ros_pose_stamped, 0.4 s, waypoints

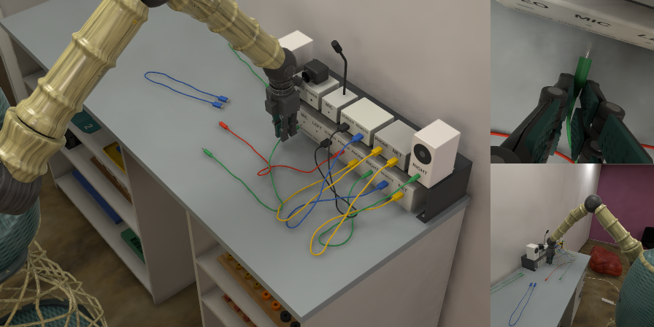R 810 -295 904, 8 0 -100, -7 -100 0, 10. Base. Camera -214 -1402 2202, 45 57 -68, 76 -65 -4
pose: {position: {x: 0.8105, y: -0.2955, z: 0.9043}, orientation: {x: -0.998, y: 0.037, z: -0.041, w: 0.000}}
gripper: {position: 0.0100}
base: {forward: 0.0000, left: 0.0000, turn_left: 0.000}

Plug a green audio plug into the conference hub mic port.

pose: {position: {x: 0.8118, y: -0.2935, z: 0.9042}, orientation: {x: -0.999, y: 0.036, z: -0.041, w: 0.001}}
gripper: {position: 0.0002}
